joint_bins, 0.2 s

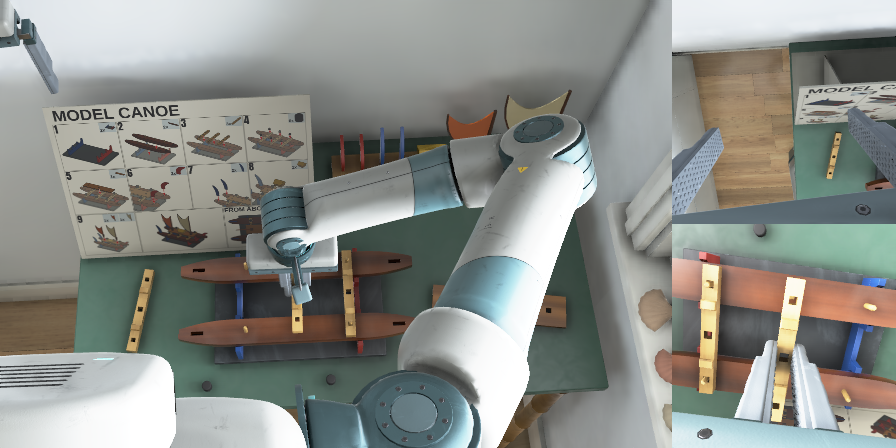R joints 67 38 -109 117 57 -71 -85, 435 -164 119, 0 0 -100, 10 99 0, 15. L joints 74 30 -67 78 73 -101 44, 711 218 359, 0 0 -100, 0 -100 0, 128. Torso joints 900. Base. Camera -23 -158 1362, 41 -6 -91, -15 -99 0

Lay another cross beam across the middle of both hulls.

126 127 127 125 126 130 127 0 128 128 128 128 128 128 128 255 128 128 128 128
